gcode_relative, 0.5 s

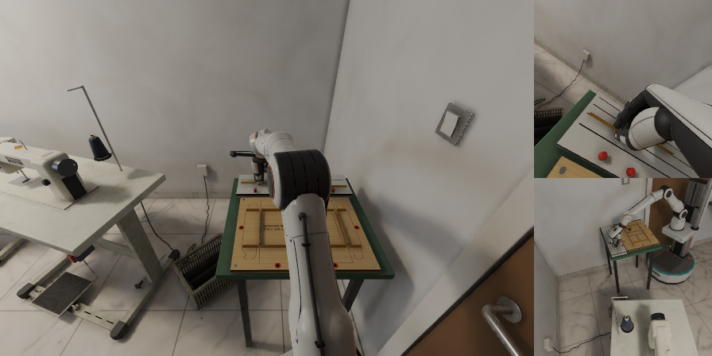R 810 -172 851, -1 2 -100, 92 -39 -2, 0, tips 21 57 177, 33 75 177, 9 76 177, -14 57 86, -30 57 77. Base. Head -23 36. Camera 22 122 1473, 75 -32 -59, -39 -92 0

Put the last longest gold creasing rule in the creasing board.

G91 G1 X0.1 Y0.2 Z12.6
M100 (ring) -0.9 0.7 -2.7
M100 (little) -0.9 1.4 -3.7
